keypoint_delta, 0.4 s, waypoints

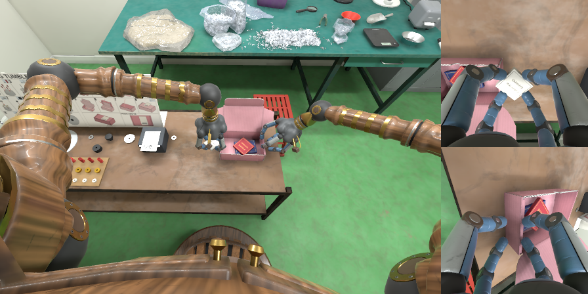R 230 793 507, -56 83 1, -57 -40 72, 48, tips 0 -34 179, 34 0 178, 0 34 179, -33 0 179. L -40 734 470, -1 100 0, -73 -1 -69, 49, tips 0 34 178, 34 0 178, 0 -35 178, -35 0 178. Base. Camera 857, 0 85 52, 100 0 0

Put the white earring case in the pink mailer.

R501505499500499504504504497t500500500i498495500m496497500r500500500 L606505526512500512492498492t500491497i488500495m499513495r514500494 B500500500
